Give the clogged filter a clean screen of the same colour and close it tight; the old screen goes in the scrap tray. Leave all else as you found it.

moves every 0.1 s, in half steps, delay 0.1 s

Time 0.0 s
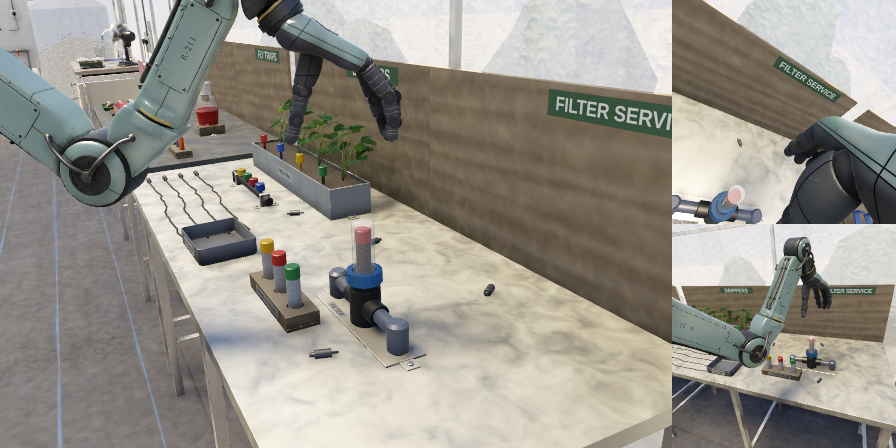C520 R498538455500600500600500507115t519487648i527625649m505626650r484626645e413547453

hold
R500496500
R500484500e500484500
R500470500e498468500
R500458500e500458500
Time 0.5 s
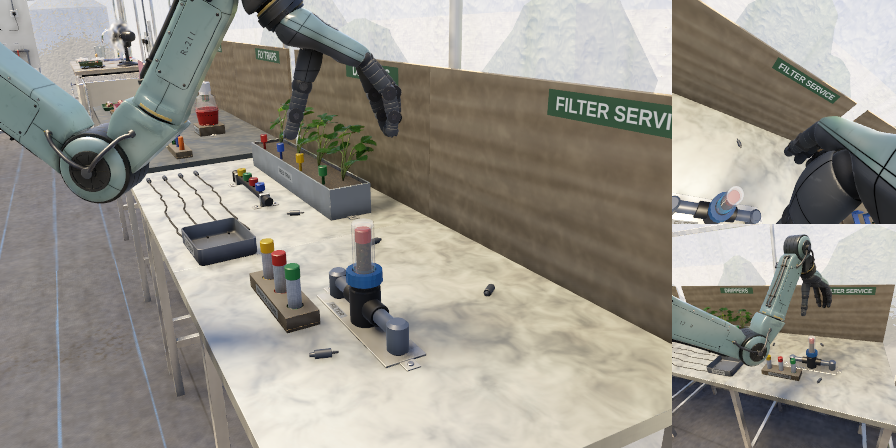C520 R498534455500600500600500507115t519487648i527625649m505626650r484626645e413543453

R498450500e504454500
R500448500e504454500
R500454500e502456500
R500460500e500460500
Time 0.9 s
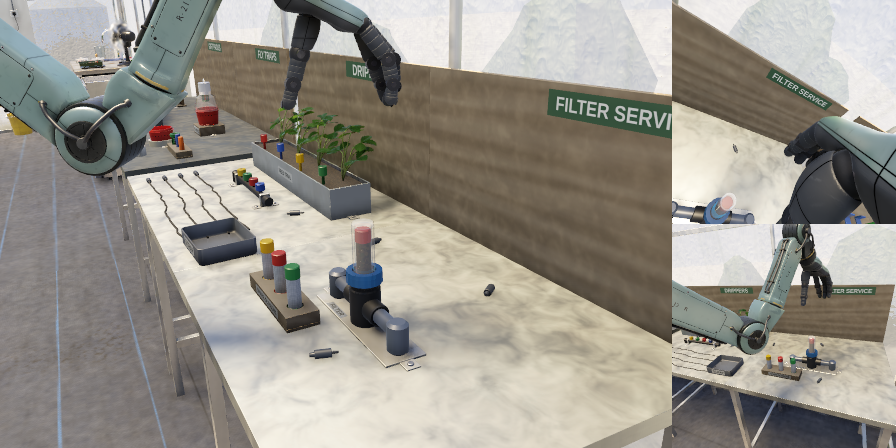C520 R498522455500600500600500507115t519487648i527625649m505626650r484626645e414533453

R500462500e500462500
R500464500e500462500
R500462500e498462500
R500460500e498460500
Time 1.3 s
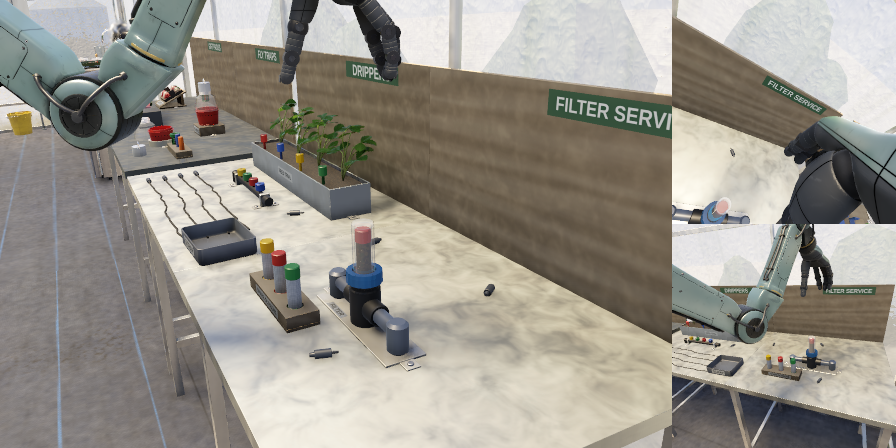C520 R498515455500600500600500507115t519487648i527625649m505626650r484626645e414524453

R500462500e498460500
R498470500e494466500
R498484500e494480500
R500496500
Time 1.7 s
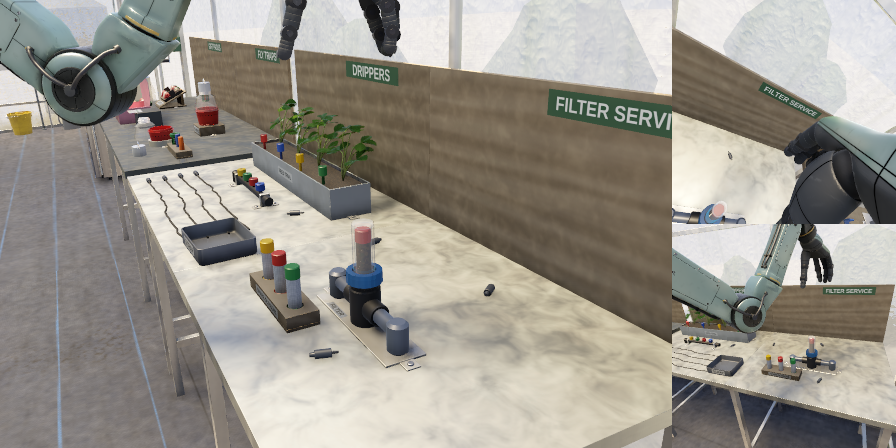C520 R497509455500600500600500507115t519487648i527625649m505626650r484626645e413517453

hold
hold
hold
hold
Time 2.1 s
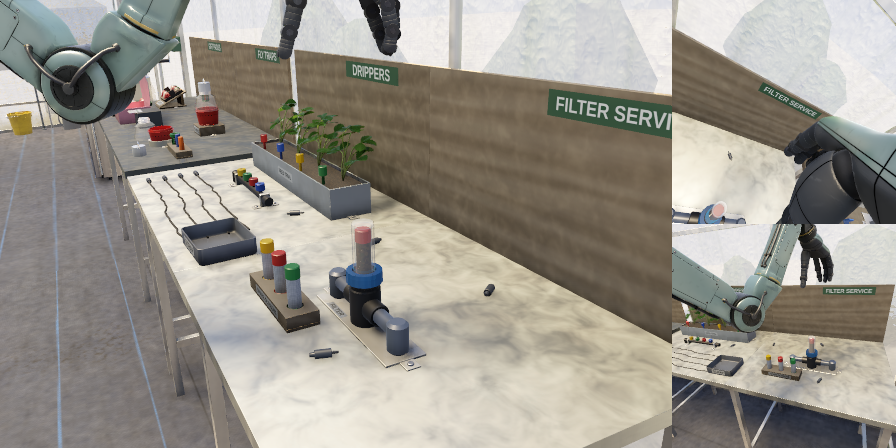C520 R498509455500600500600500507115t519487648i527625649m505626650r484626645e413517453

B502500496
B508500486
B516500473
R506504496 B523499461
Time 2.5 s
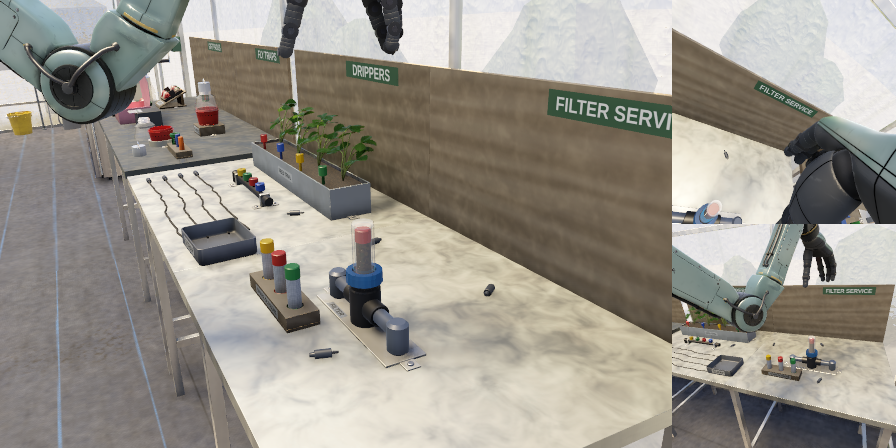C520 R500508449500600500600500503115t519487648i527625649m505626650r484626645e416517449

B529499451
R505502494 B533498446
B534498444
B533498445
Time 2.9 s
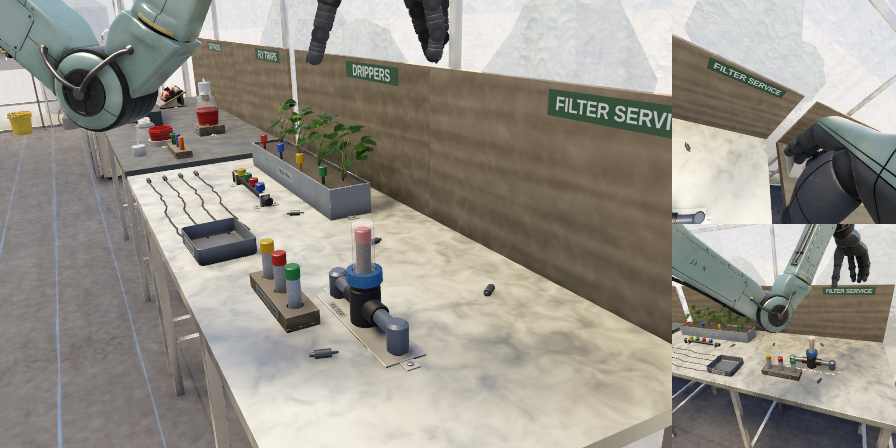C520 R511509418500600500599500486115t519487648i527625649m505626650r484626645e427517433

B531498449
B527499456
B521499466
R498498504 B513499477
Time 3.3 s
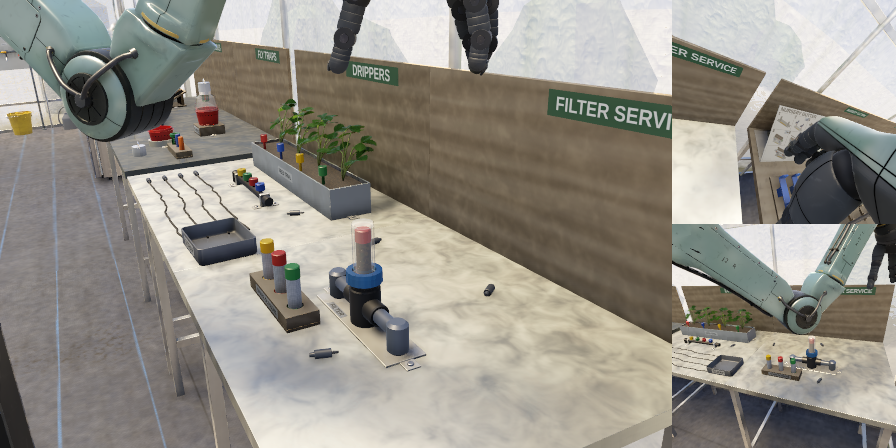C520 R516509390500600500596500472115t519487648i527625649m505626650r484626645e435517418

B506500489
R495496506
hold
hold
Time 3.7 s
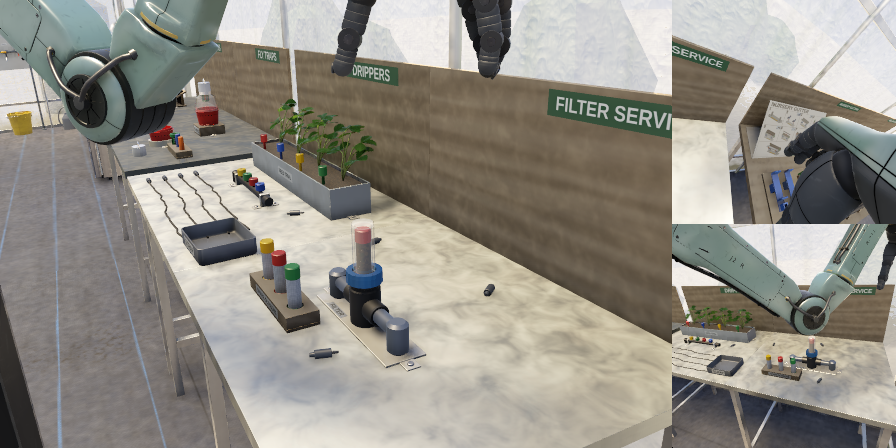C520 R516508389500600500596500471115t519487648i527625649m505626650r484626645e436517417

hold
hold
hold
R498498502
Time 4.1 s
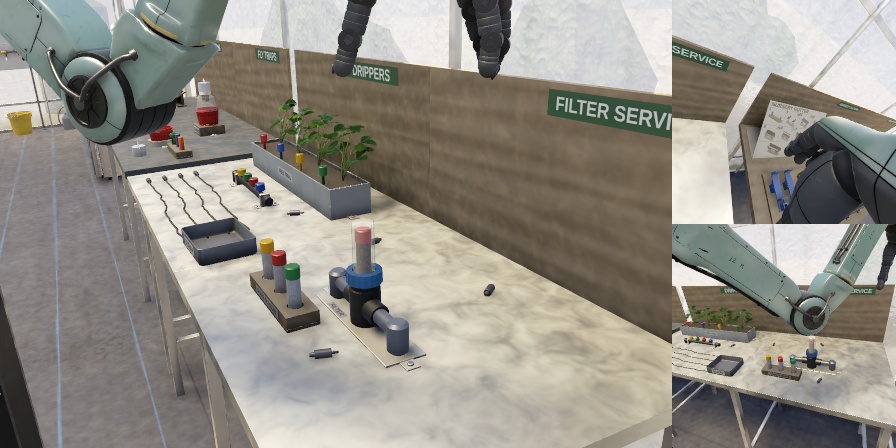C520 R516509389500600500596500471115t519487648i527625649m505626650r484626645e436517417

hold
hold
hold
Rr500499500
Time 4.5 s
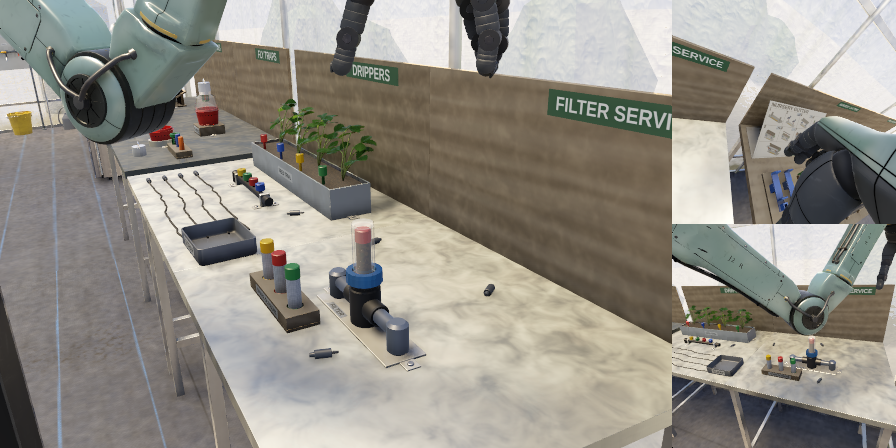C520 R516509389500600500596500471115t519487648i527625649m505626650r484626645e436517417

Ri501500500m501500500r500479501
Ri503500500m502500500r500444487
Rm502500500r502428452
Rm502500500r503453441
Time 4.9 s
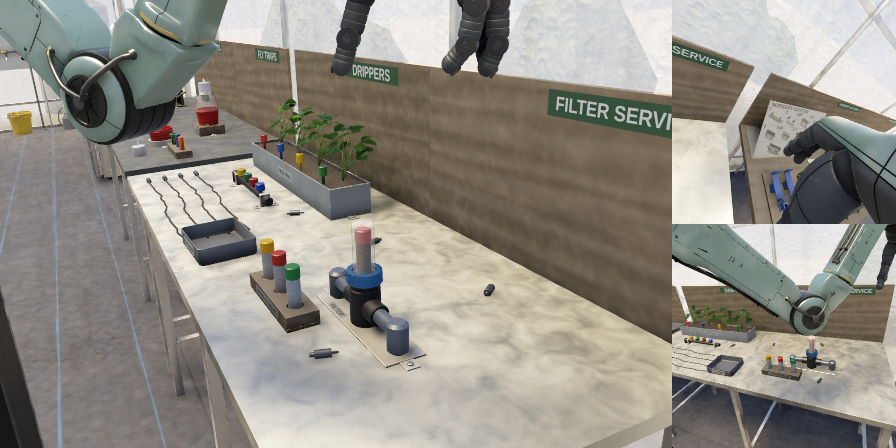C520 R516509389500600500596500471115t519487648i530625649m507626650r484564627e436517417

Rr502483457
hold
Rr500499492
R500500502t500501501i500496501m500499500r500501495
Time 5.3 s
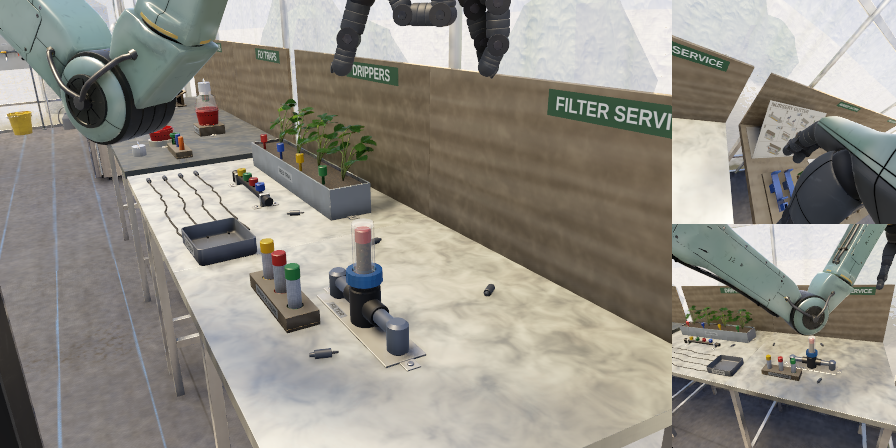C520 R516509389500600500596500471115t519487647i530625649m508626650r486548581e436517417

R497508514502506498500t500505501i500493501m500495500r500501497
R493520531504512496500t500508501i501490500m500492500
R490532553505520492500t500510501i501490500m500490500
R486544571507526489500t500510501i500491500m500490500
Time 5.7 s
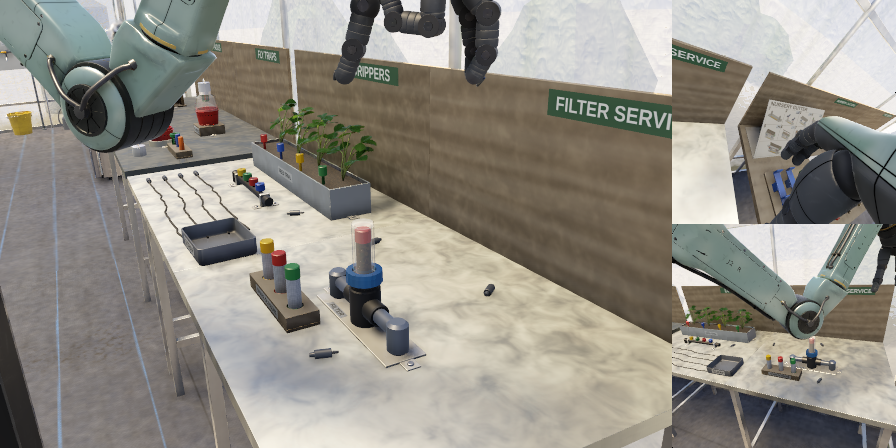C520 R515513396504600503593497463102t520494648i531613650m508617650r486549580e432523422

R483554586509530489500i500491500m500490500
R482560594511534491500t500504498i500490500m500489500
R484566596511534493500t500503498i500496500m500489500
R484568596512534495500t500506499i500496500m500495500
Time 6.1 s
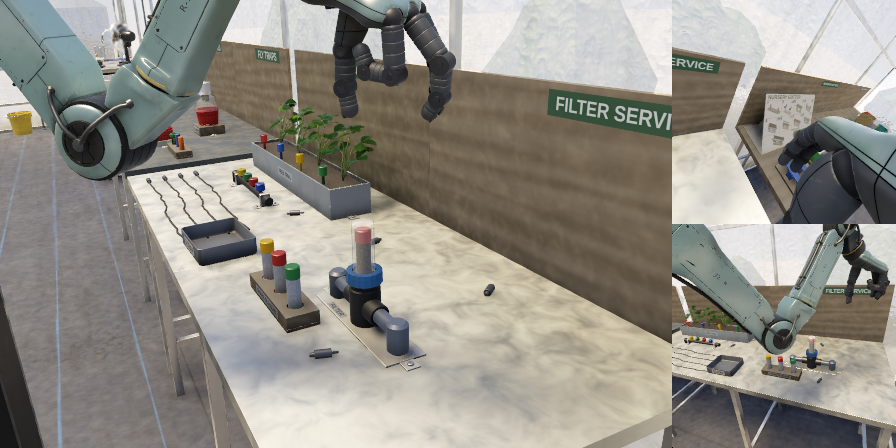C520 R511526416513599508580495440080t520503649i531602650m508603650r486549580e420535438

R486570594510534501500m500497500
R486570592508534505500t500505500
R487574591507532509500t500505500
R489574589503530512500t500507501i500497500m500497500r500500499
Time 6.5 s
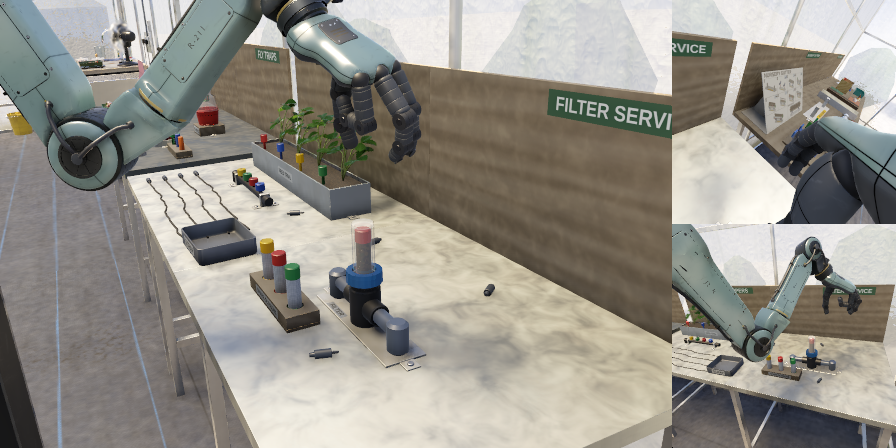C520 R508542437513599511562501421071t520510649i531600650m508600650r486549580e412540450

R489576589497530514500t500501500i500499500m500499500r500499500
R489574587493528517500t500501500r500499500
R490566577491524515500i500501500
R491556563491518511500r500501500
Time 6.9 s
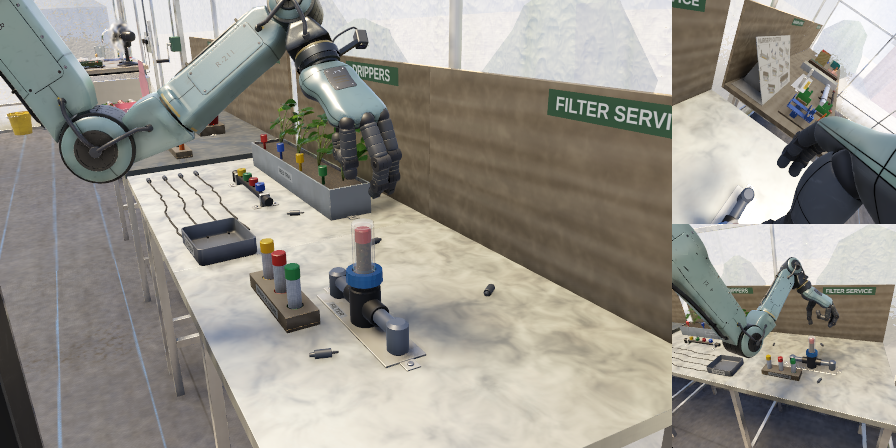C520 R506558455504600504543502410067t520513649i531599650m508599650r486548580e412539459

R494540547493512507500
R496526530496508504500
R497514514498504504500
R498504504
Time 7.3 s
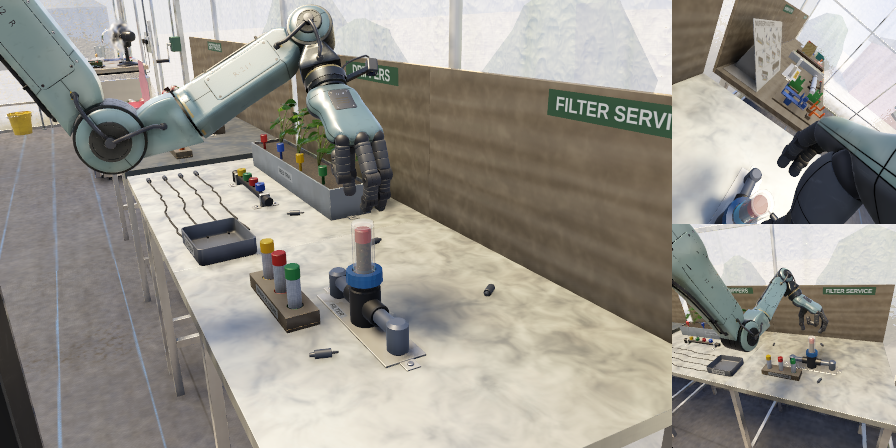C520 R504565463500600500536500407067t520513649i531599650m508599650r486549580e413538464

hold
hold
R502522498500510500500t500501500i500499500m500499500
R502546498500522500500t500503500
R502564500500530500500t500512499i500494500m500494499r500500498
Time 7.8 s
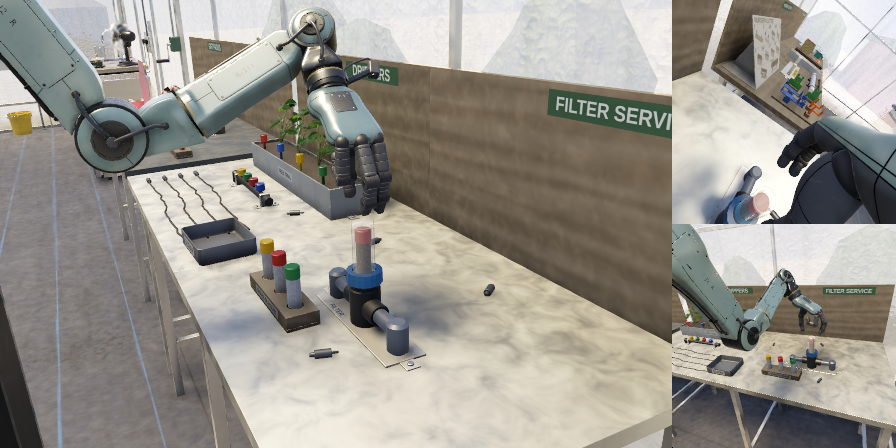C520 R504570462499600500529500404066t520514649i531599650m508599650r486549580e414537464

R504574500500538498500t500502500i500498500m500498500r500499500
R502578500500544498500
R500574500502544500500r500500501
R500562500502540500500
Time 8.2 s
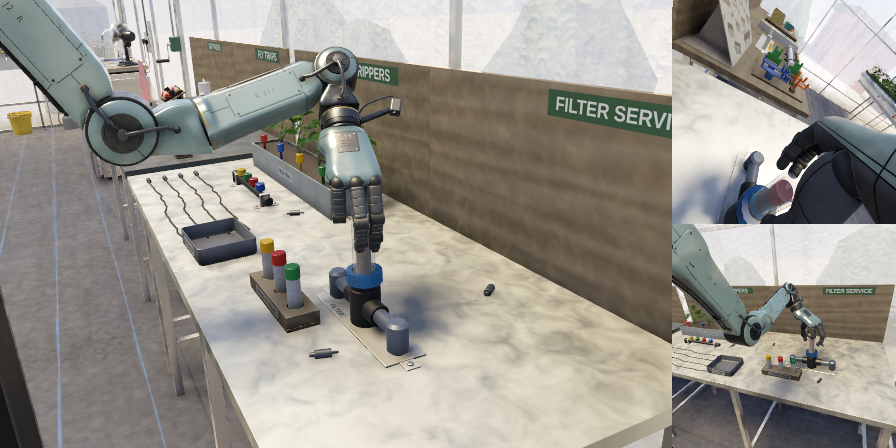C520 R505584462500600500501500400060t520517649i531596650m508596650r486548579e420533466

R500550498500536500500
R500536498500530500500
R500526498500522500500
R498514500500512500500
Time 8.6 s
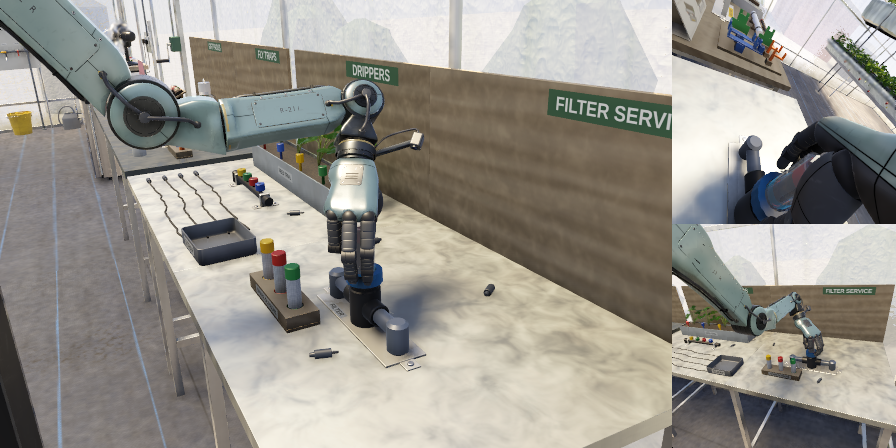C520 R505595462500600500476500403061t520516649i531596650m508597650r486548580e427528467

R498504500
hold
hold
Rt500502500i500498500m500498500
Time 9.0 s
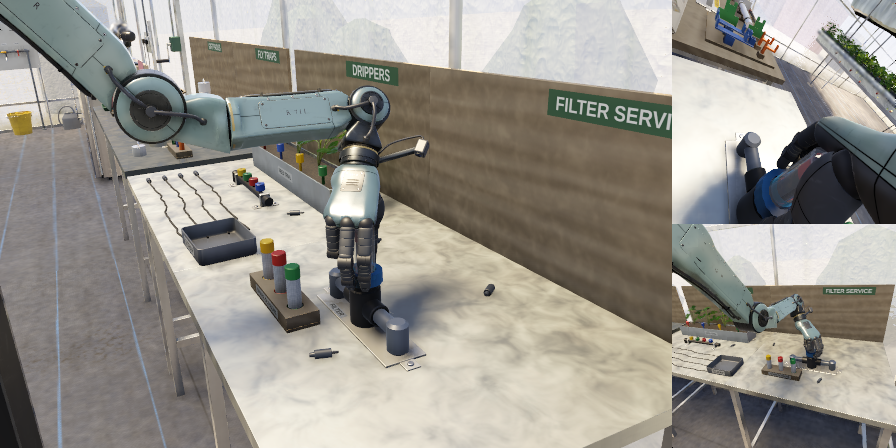C520 R505596462500600500473500404061t520516649i531596650m508597650r486548580e428528467

Rt500506500i500495500m500495500
Rt500509500i500492500m500492500
Rt500499500i500490500
Rt500500499i500499500m501500500
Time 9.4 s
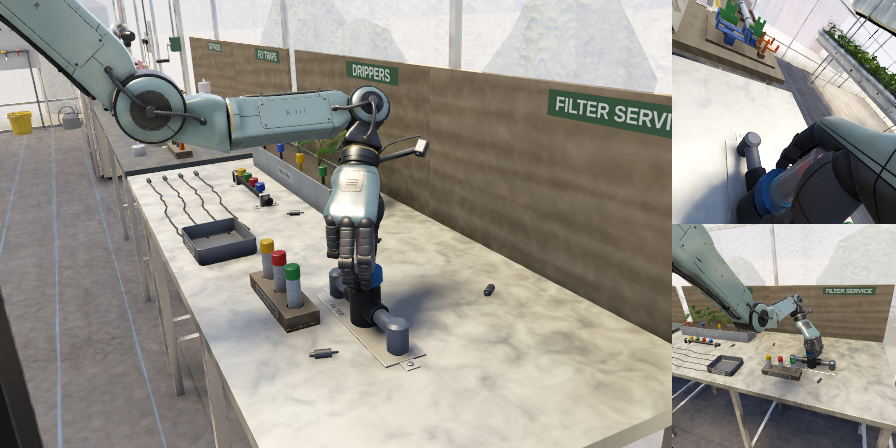C520 R505596462500600500473500404053t520518649i531591650m508591650r486548580e428528467

Rt501515498i499494499m500494498r500500498
Rt502532493i498488497m500488496r500500496
Rt503542489i498482496m499483495
Ri498481496m499483495r500500496
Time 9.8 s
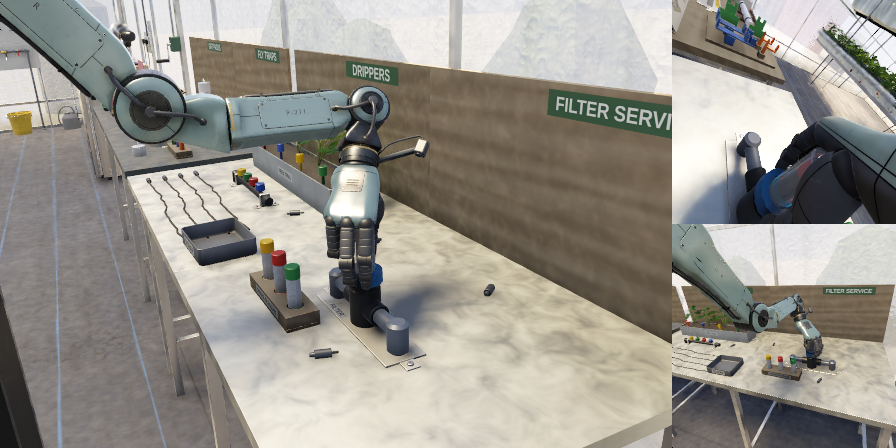C520 R505596462500600500473500404050t519521648i531590650m508590649r486548576e428528467

R500498498500490500500t504540489i498479495m499481494r500500497
R500500498500478500500r500500497
R500500500500464500500r500501497
R502500500500450500500
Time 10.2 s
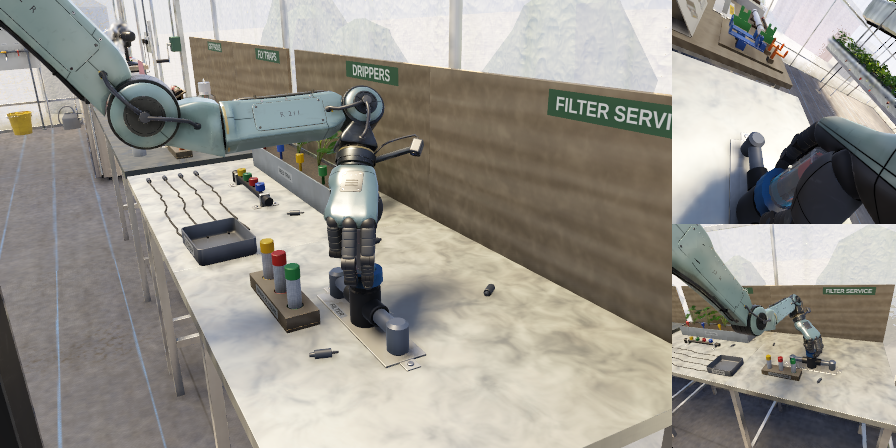C520 R505596462499600500493500400049t523521649i531590650m507588649r486549572e423532466

R502500500500434498500t499540488r500501497
R502500500500420498500
R502500500500416498500r500501497
R500500500500420498500
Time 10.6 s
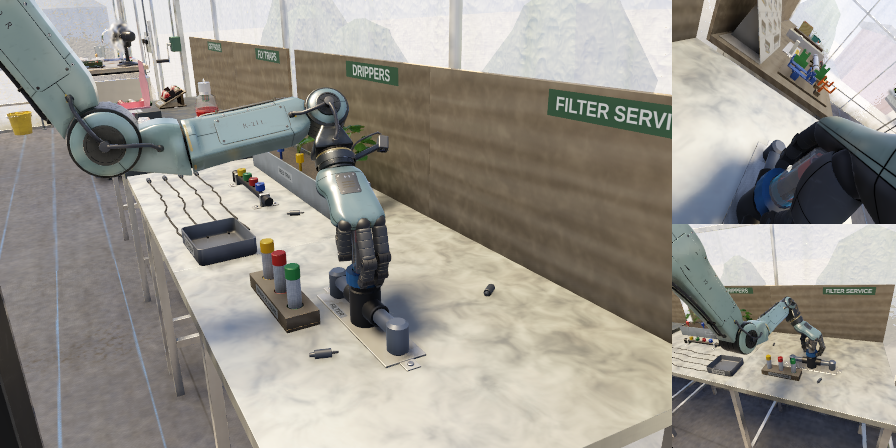C520 R505596462500600501543501410049t520521649i531589650m507589649r486550569e406541461

R500500500500424498500
R500500500500428498500
R500498498500432498500
R500500498500436498500
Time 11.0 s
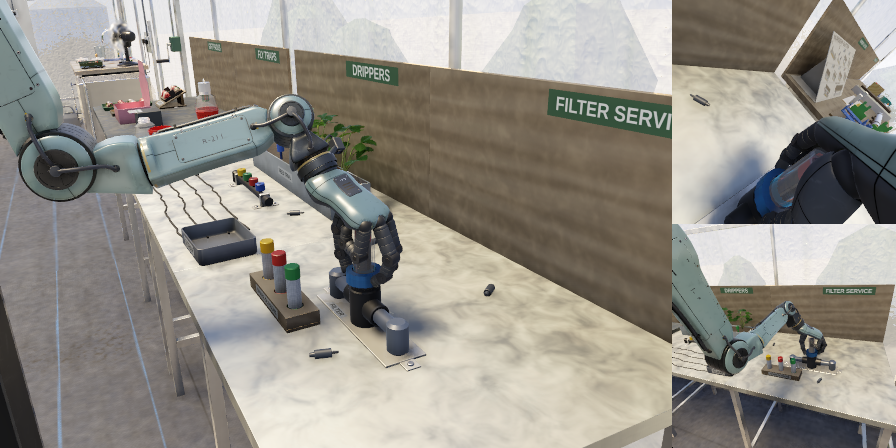C520 R505596462500600500588500452049t520521649i531589650m507589649r486551568e394546454

R500500500500440500500
R500498498500442500500
R500500498500442498500
R500500498502444498500
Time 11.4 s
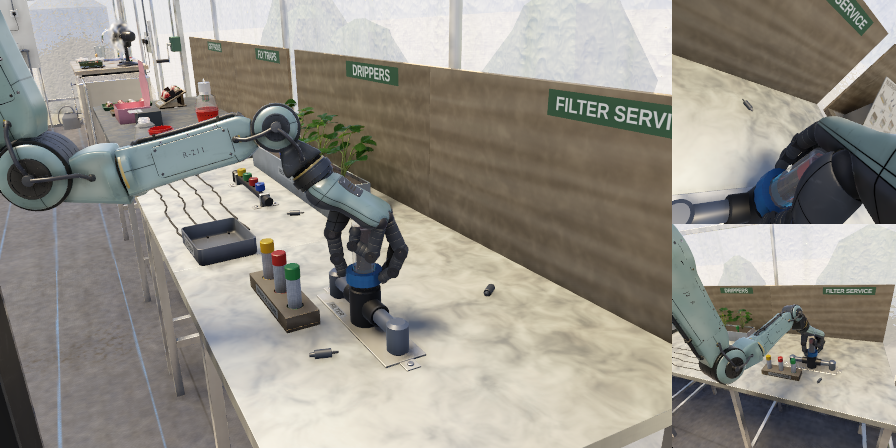C520 R505596462500600500600500495049t520521649i531590650m507589649r486551568e389547451

R500498498502444500500
R500500498500444500500
R500500498500444500500
R500498498502444500500
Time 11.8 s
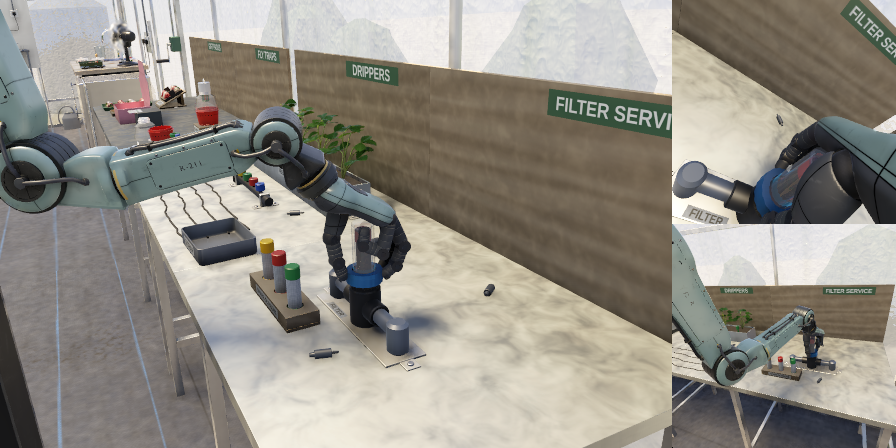C520 R505596462501600499593500537049t520521648i531590650m507589650r486551568e392546448

R500498498502440502500
R500500498500438502500
R500500498500434500500
R500498498502428502500
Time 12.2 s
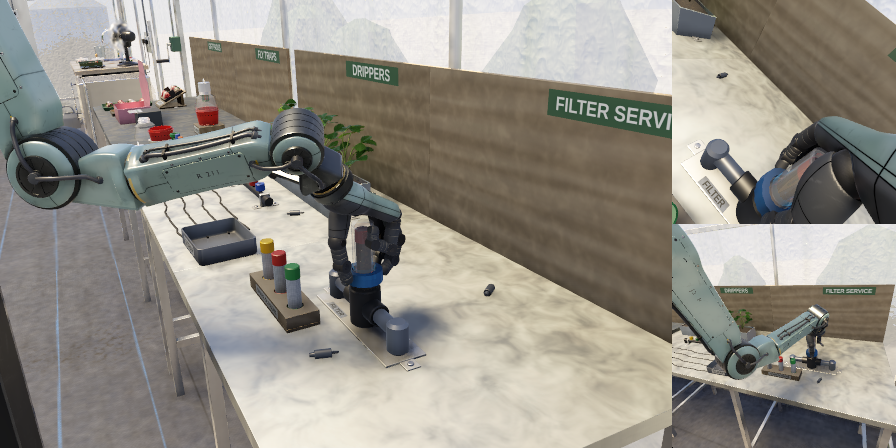C520 R505596462501600499570500572049t520521648i531590650m507589650r486551568e401544445

R500500498502424502500
R500500498500422502500
R500498498500418502500
R500498498500418502500
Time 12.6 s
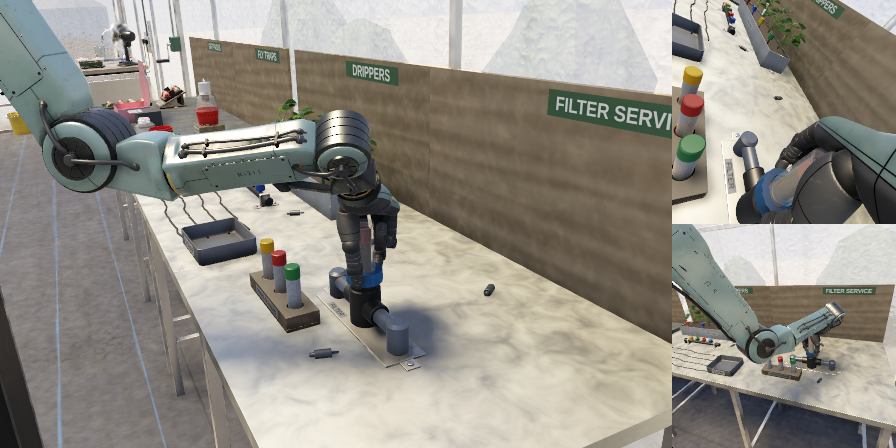C520 R505596462501600500517500599049t520521648i531590650m507589650r486551568e419536442

R500498498500420504500
R500498498500422504500
R500498500500426502500t501539489m501481494r500501500
R500498500500432502500
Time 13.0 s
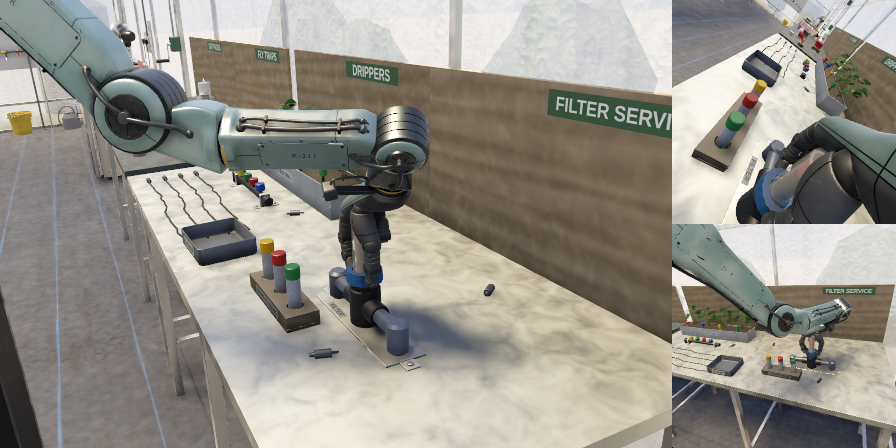C520 R505596462501600501454500589049t520521648i532590650m508590650r486551568e437522443

R500498498498442502500
R500498498498456502500
R500498500498478502500
hold
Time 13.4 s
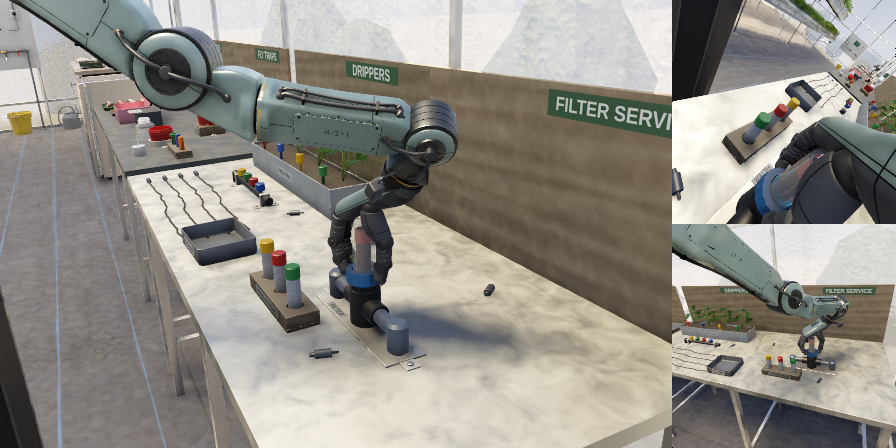C520 R505596462501600500433500574049t519521648i532590650m508590650r486552568e447512446

hold
R500498498500496502500t501526495i498486498m500487497
R500498498500494502500t500506499i499497499m500497499
Rt500499500i500501500m500500499
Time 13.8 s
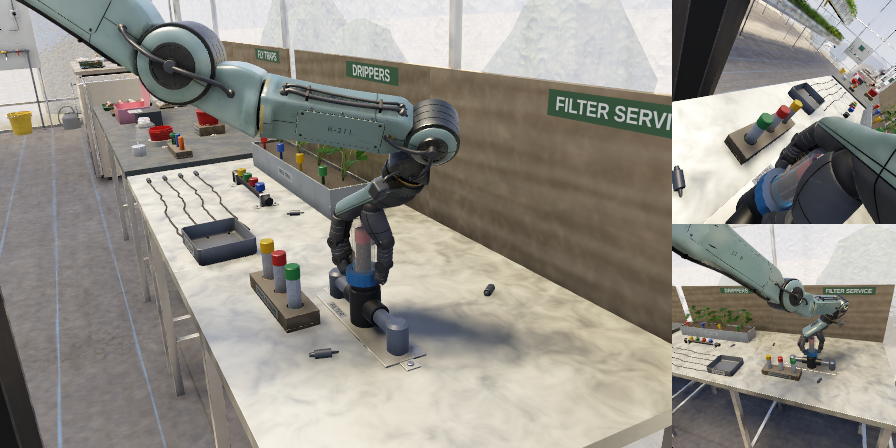C520 R505596462501600501431500572051t519521649i532591650m508591650r486552568e448511446

R500498500498502502500m500500499
R500498500498508502500m501500500
R498498500500514502500t500499500i499500500m500500501
R498500498500530500500t500497500i500503500m500503500
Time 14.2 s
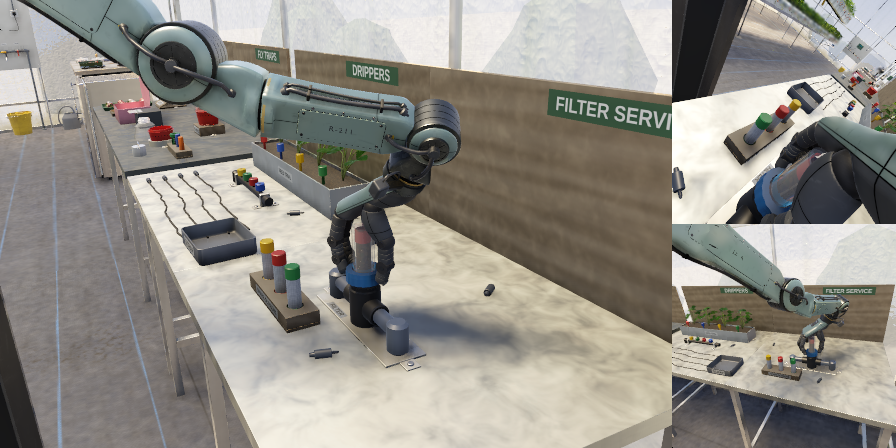C520 R505595462500600500437500578055t519518649i532593650m509593650r486552568e447512445

R500500500500548500500t500493500i499507500m499507500r500498504
R498500500500560500500t500495500i499507500m500507500r500497507
R498500498500566500500t500498500i499503500m500503500r500497508
R498502500502572500500t500501500i500499500m500499500r500499507
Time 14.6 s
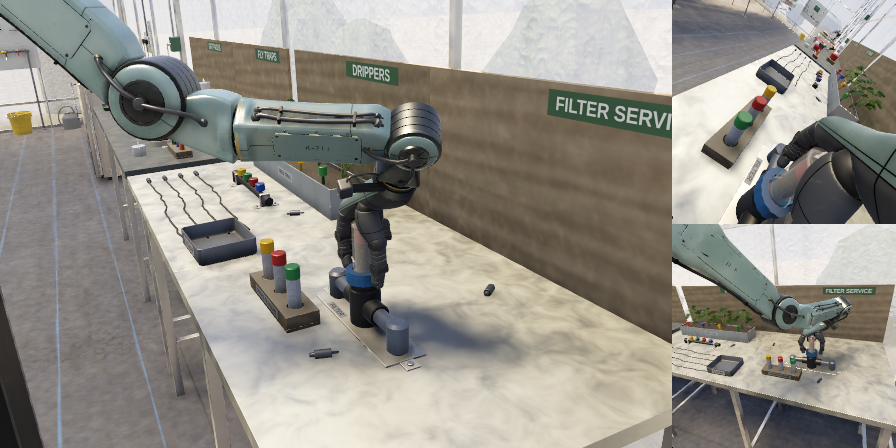C520 R505595462500600499473501596067t519513649i531599650m508600650r486548574e434525442

R498502500502578500500i500498500m500498500
R498502500500582500500m500498500r500500503
R498502500500582500500i500499500
R500500500500580498500r500500501
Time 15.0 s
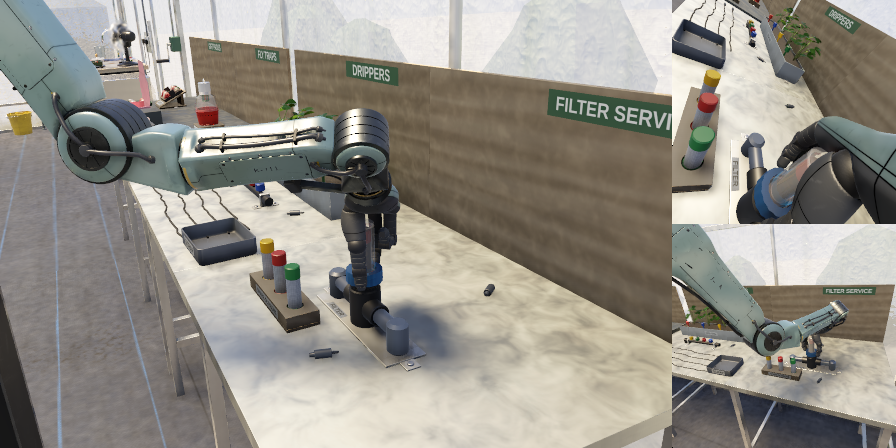C520 R505595462499600500533500594064t519514649i531598650m508597650r486548579e415538442

R500500500500578498500
R500502500500574500500
R498502500500568500500
R500502500498564498500
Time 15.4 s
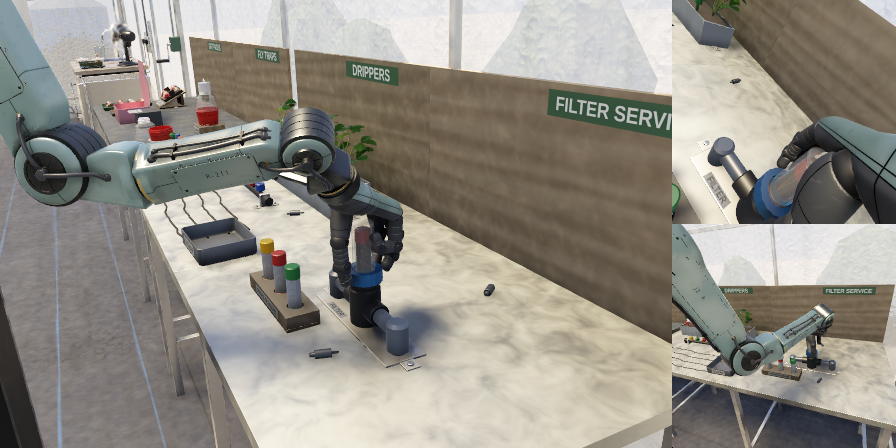C520 R505595462499600501583500556064t519514649i531597650m508597650r486548580e399544446

R500502500498562498500
R500502502500558500500
R500502502500558500500
R500502500498556500500
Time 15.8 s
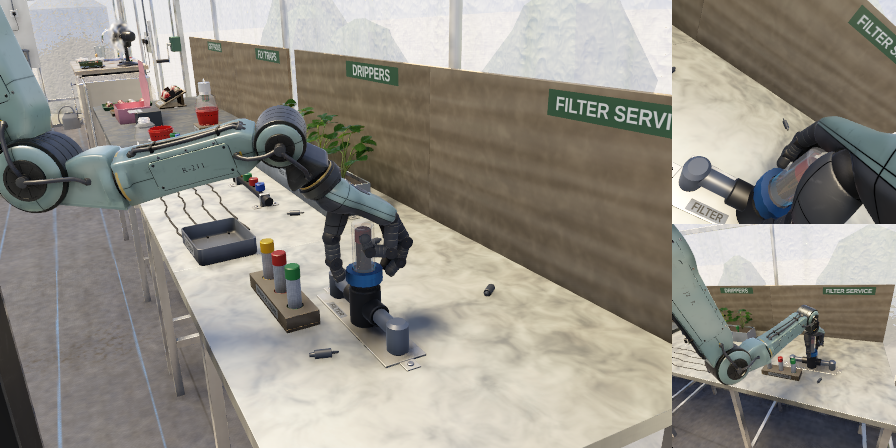C520 R505595462500600501598500519064t519514649i531597650m508597650r486548580e391547449

R498502500498556500500
R500500502498556500500
R500500502498556500500
R500500502498558500500
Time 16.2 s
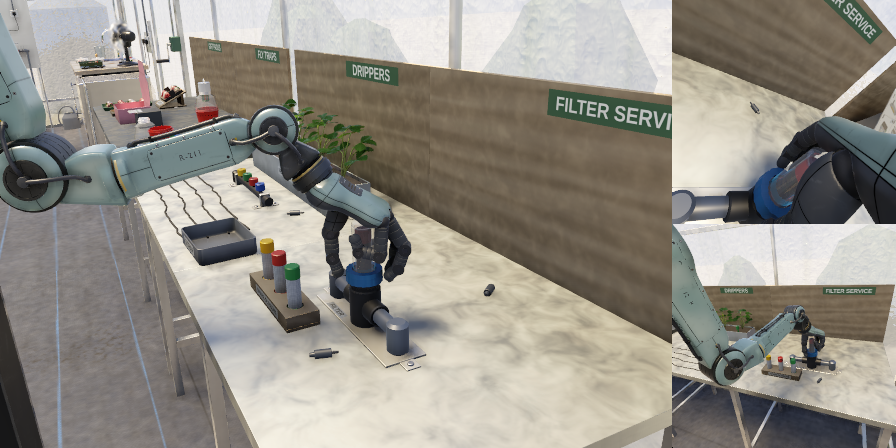C520 R505595462500600501597500476064t519514649i531597650m508597650r486548580e390547452

R500500500500560500500
R502502500500562500500
R502502502498564500500
R500500502498570502500
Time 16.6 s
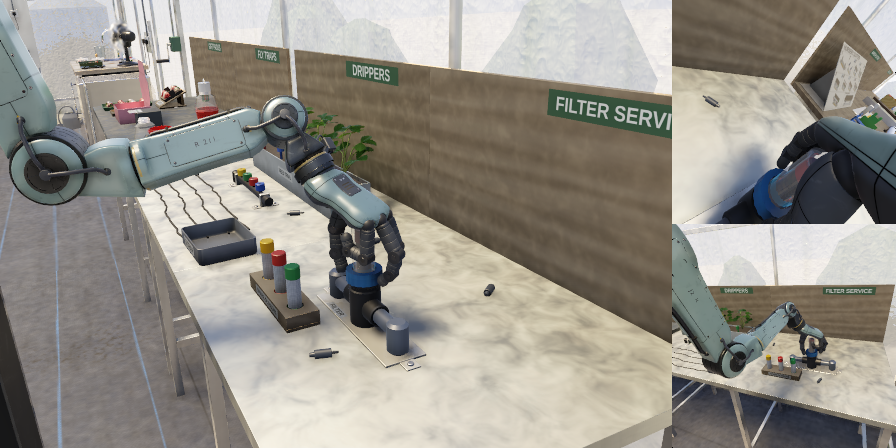C520 R505595462501600500571500429064t519514649i531597650m508597650r486548580e396545456

R500500500500576502500
R500500500500578502500
R500500502500580502500
R500500500500582502500
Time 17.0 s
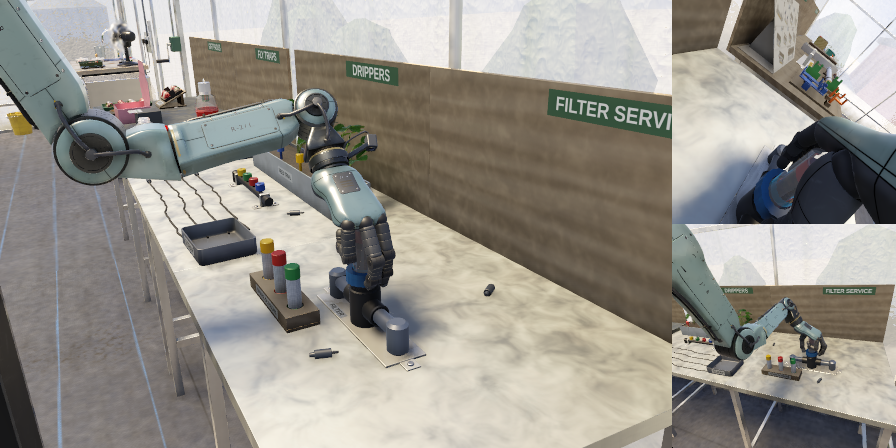C520 R505595462501600500518500402064t519514649i531597650m508597650r486548580e411539463

R500500500500578504500
R500500500500566504500
R500498500500550502500
R500498500500526502500
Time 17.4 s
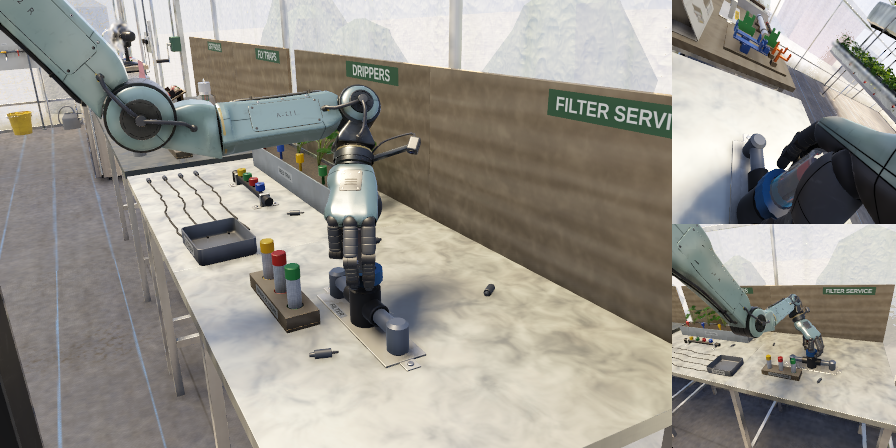C520 R505596462501600500475500403064t519514649i531597650m508597650r486548580e426529467

hold
hold
Rt500502500i500498500m500498500
Rt500505500i500495500m500495500
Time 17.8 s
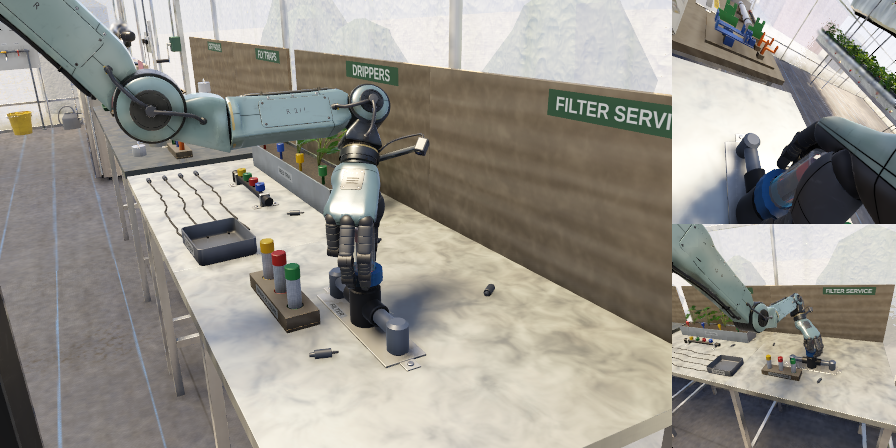C520 R505595462500600500473500404061t519515649i531596650m508596650r486548580e428528467

Ri500495500m500495500
Rt500504500i500495500m500495500
Rt500499500i500495500m500495500
Rt501513498i499494499m500494498r500500499
Rt502529495i499488498m500488496r500500496
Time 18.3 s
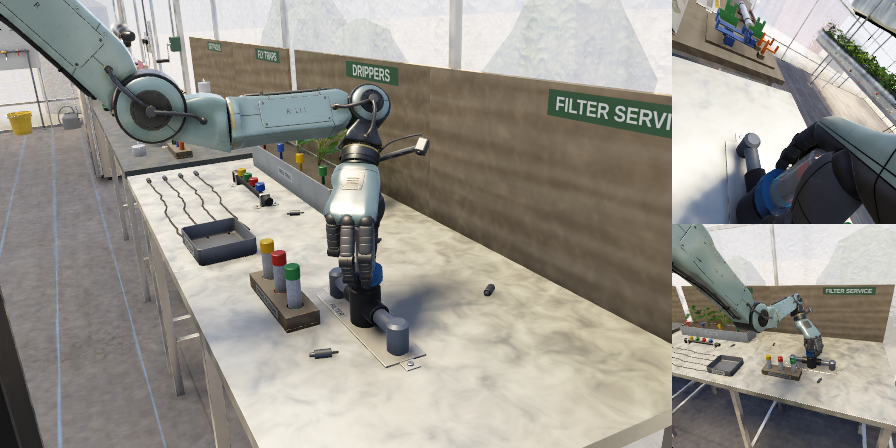C520 R505595462500600500473500404054t519518649i531590650m508591650r486548580e428528467

Rt503540489i498483496m499483494
R500500500500498500500t503538490r500500496
R500500498500482500500t503538490i498481496m500481495r500500497
R498500498500462500500t503535491i498482496m500482495r500500497
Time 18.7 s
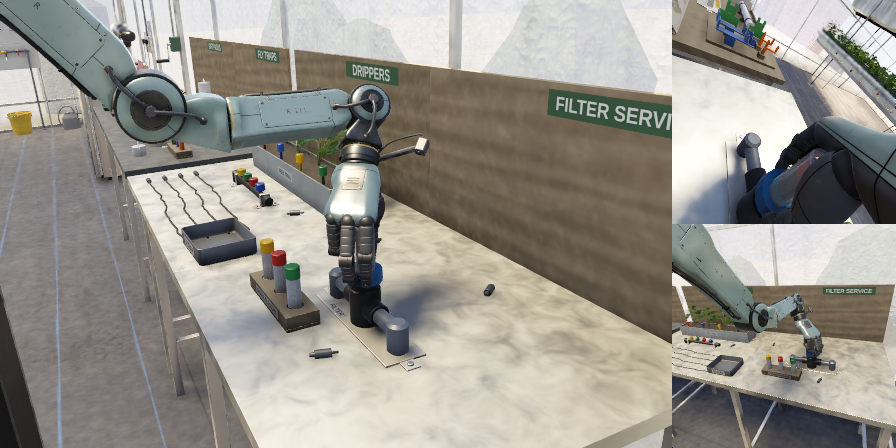C520 R505595462500600500475500403049t519521648i531590650m507590650r486548575e426529467

R498500498500440500500t502531493i499484497m500484496r500501497
R500500500500424500500t502527494i499487497m500487496r500501497
R500500500500418498500t501523495i499489498m500489497r500501497
R498500500500416498500t501520497i498490499m500490498r500501497
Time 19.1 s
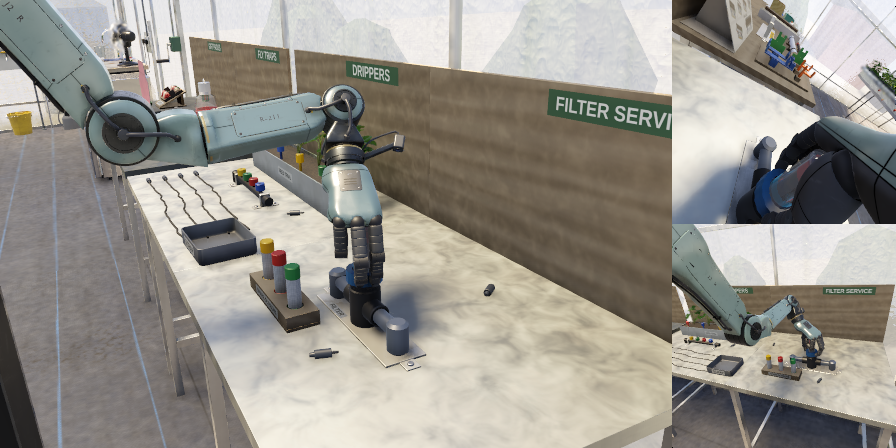C520 R505595462499600500523501403050t519521649i531589650m508590650r486549571e410539463

R500500498500420498500t501518497i498491499
R500500498500424498500m500490498r500501498
R498500500500428498500m500491498r500502499
R498500500500432498500
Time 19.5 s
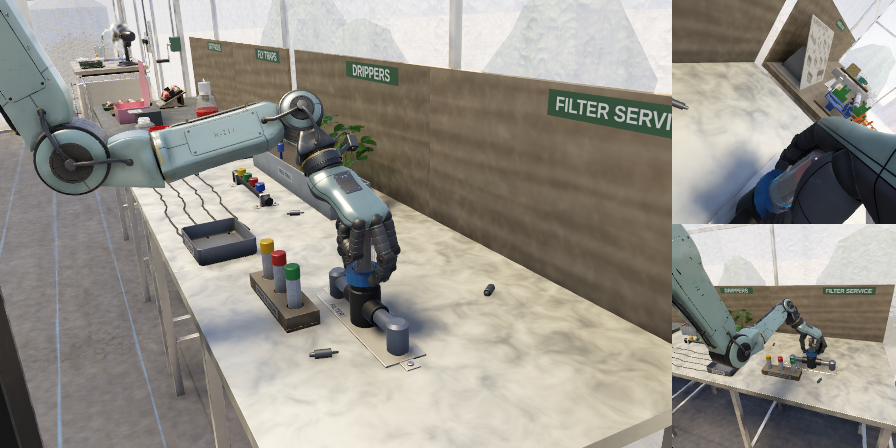C520 R505595462500600500578500438051t520520649i531590650m508590650r486551568e396545456

R500500498502436500500t500520496m500490497
R500500498502440500500
R500500498500442498500t500521496i499490498
R500500498500442498500t499523496i499489498m500489497
